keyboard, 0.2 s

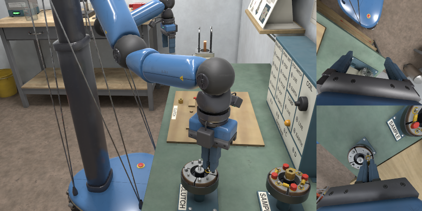R 101 447 516, 0 100 0, 82 0 -57, 7. L 31 439 1408, 0 100 0, -30 0 95, 94. Base. Camera 593, -2 48 88, 100 5 0

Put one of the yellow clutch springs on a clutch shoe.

R> f3
